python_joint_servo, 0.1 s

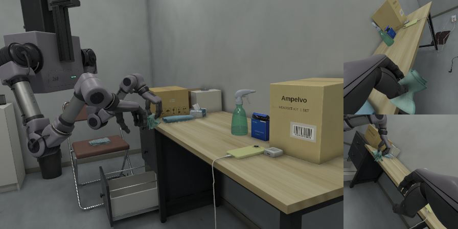R joints 16 7 124 58 -101 -35, 471 -132 876, 12 29 -95, 35 88 31, 36, tips 15 22 124, 23 72 125, 5 72 125, -13 73 122, -34 73 109. L joints 0 2 138 4 -102 -1, 403 268 830, -1 0 -100, -100 7 1, 10, tips 17 -30 125, 21 -56 126, 5 -55 126, -11 -49 122, -28 -49 110. Torso joints 337. Base. Camera 922 -1014 1108, -31 93 -19, 95 30 -6
right.servo_j([0.284, 0.124, 2.168, 1.015, -1.761, -0.615])
right.gripper.move(0.036)
right.move_thumb(0.015, 0.022, 0.124)
right.move_index(0.023, 0.072, 0.125)
right.move_middle(0.005, 0.072, 0.125)
right.move_ring(-0.013, 0.073, 0.122)
right.move_little(-0.034, 0.073, 0.109)
left.servo_j([-0.002, 0.034, 2.417, 0.066, -1.775, -0.025])
left.gripper.move(0.010)
left.move_thumb(0.017, -0.030, 0.125)
left.move_index(0.021, -0.056, 0.126)
left.move_middle(0.005, -0.055, 0.126)
left.move_ring(-0.011, -0.049, 0.122)
left.move_little(-0.028, -0.049, 0.110)
torso.move(0.337)
base.move(0.000, 0.000, 0.000)

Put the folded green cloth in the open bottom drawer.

right.servo_j([0.281, 0.108, 2.172, 1.003, -1.767, -0.618])
right.move_thumb(0.015, 0.021, 0.124)
right.move_middle(0.005, 0.073, 0.125)
right.move_little(-0.033, 0.074, 0.109)
left.servo_j([-0.009, 0.059, 2.422, 0.086, -1.773, -0.007])
left.gripper.move(0.000)
left.move_thumb(0.017, -0.048, 0.120)
left.move_index(0.020, -0.047, 0.123)
left.move_middle(0.005, -0.049, 0.124)
left.move_ring(-0.011, -0.048, 0.122)
left.move_little(-0.029, -0.049, 0.110)
base.move(-0.004, 0.006, 0.025)
